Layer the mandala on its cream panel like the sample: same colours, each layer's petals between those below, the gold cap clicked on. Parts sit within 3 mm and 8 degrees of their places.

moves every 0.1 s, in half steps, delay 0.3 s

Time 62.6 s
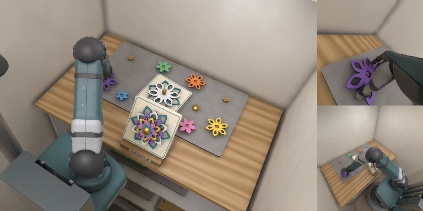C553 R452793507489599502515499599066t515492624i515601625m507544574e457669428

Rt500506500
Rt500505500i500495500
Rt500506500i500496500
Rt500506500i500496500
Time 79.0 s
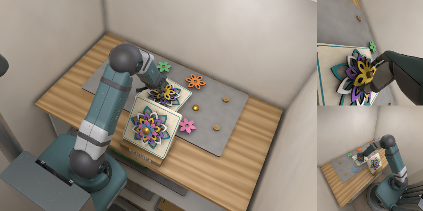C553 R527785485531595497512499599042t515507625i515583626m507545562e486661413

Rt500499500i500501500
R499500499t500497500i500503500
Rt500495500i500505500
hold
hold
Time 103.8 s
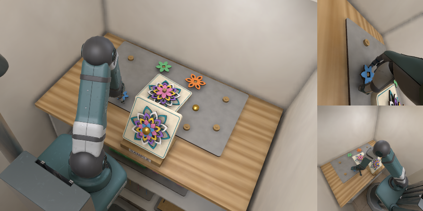C553 R475794484530595509477499597042t515508624i515586625m506544574e466661420

R499500499505490490500
R501498501498506504500
R503496503494518517500
R503496503494518517500
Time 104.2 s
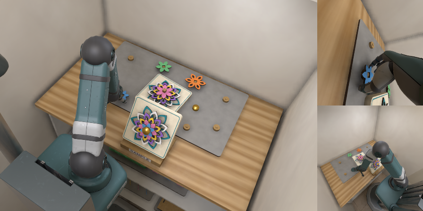C553 R475794484541589519460499592042t515508624i515586625m506544574e465662421

R503498503495514513500
R501498501
hold
hold
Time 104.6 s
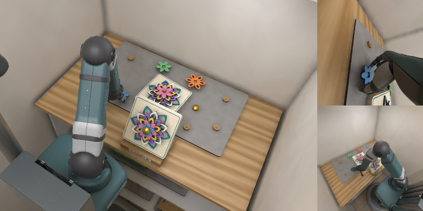C553 R475793484537592515466498594042t515508624i515586625m506544574e465661420

hold
Rt500504500i500495500
hold
Rt500504500i500495500
Rt500504500i500495500
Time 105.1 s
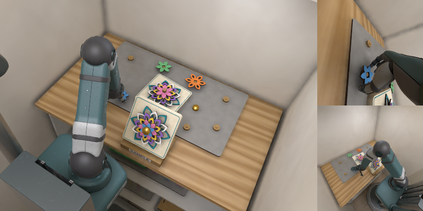C553 R475793484535593513470499595042t515508624i515586625m506544574e465661420

Ri500495500
Rt500503500i500495500
Rt500504500i500495500
Rt500504500i500495500
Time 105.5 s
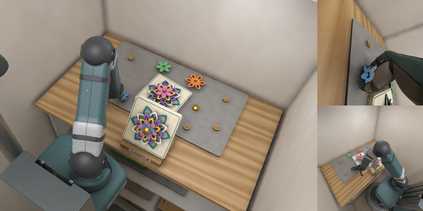C553 R475793484535593513470499595034t515513624i515579625m506544574e465661420

Rt500504500i500495500
Rt500504500i500495500
Rt500504500i500495500
Rt500502500i500497500
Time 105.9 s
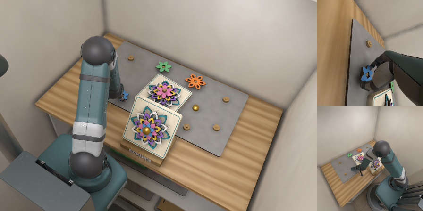C553 R475793484535593513469499595027t515517624i515573625m506544574e465661420

Rt501506499i501494499m500500498
Rt501510498i501490497m500500497
R500498500t501510498
R500488500t500512498i501489497m500500497
R501472499i501490498m500500497
R501452499m500500497
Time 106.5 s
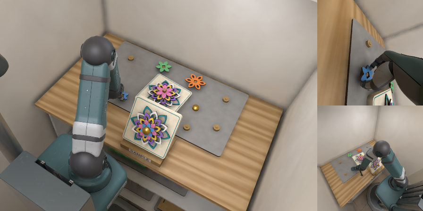C553 R475793484535593513470499595023t515519624i515570625m507544573e465661420

R506436500500502500500t501511498m500500497
R523430501499506501500
R547436500499512501500i501489498m500500497
R575458501500520503500
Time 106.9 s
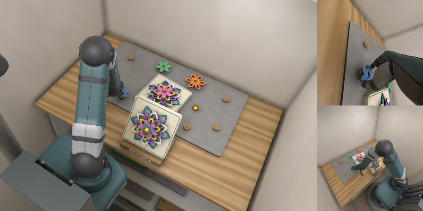C553 R476787484535593513470498595022t515520624i515570625m507544569e465657416

R595480504500524503500m500500497
R605496503497526503500
R609500502500526503500
R606500499500524503500i502489498m500501498
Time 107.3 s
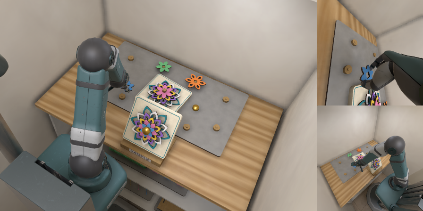C553 R485775484534593509478498598022t515520624i515570625m507544566e467650406

R600500499500522503500
R591502500500520503500
R579502500501516501500
R562502499500512500500
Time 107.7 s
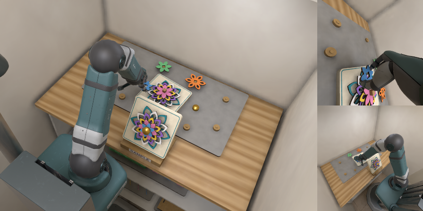C553 R506774484533594502497499600022t515520624i515570625m507544564e475652406

R548504499500510500500
R531508498
R516510499
R507506499501502499500
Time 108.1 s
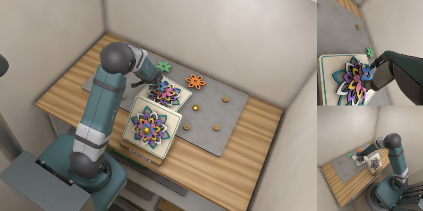C553 R522775484531595498509499600022t515520624i515570625m507545562e481655408

hold
R500500500500500500500
hold
hold
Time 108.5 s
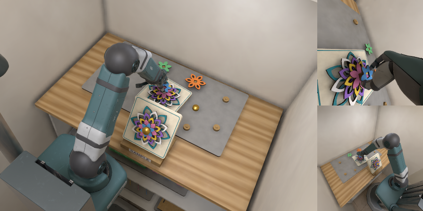C553 R527776484531595497512499599022t515520624i515570625m507545562e483656409

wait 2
R500508500
R500516503
R500518503500498500500
R500514500
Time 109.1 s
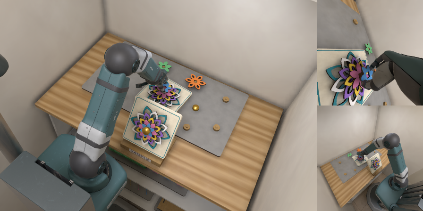C553 R527776484531595497512499599022t515520624i515570625m507545562e484657409

R500512500
R500514500
R500510500500500500500
hold
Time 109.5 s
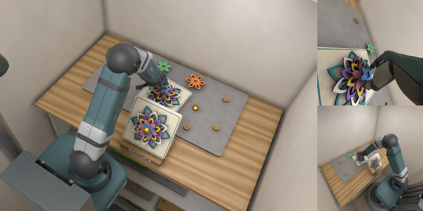C553 R527780485532595497512499599022t515520624i515570625m507545562e484658411

hold
Rt500505500i500494499
Rt500502500i500497499
Rt500501500i500498500
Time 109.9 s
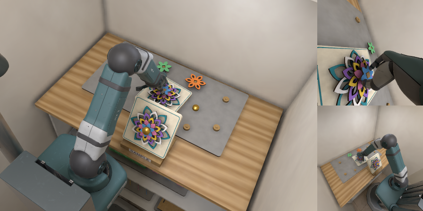C553 R527782485532595498512499599017t515524623i516566625m507545562e485659412

Rt500500499i501500500
Rt501498500i501502500
Rt501497500i501503500
Rt500492500i500510499m500499505
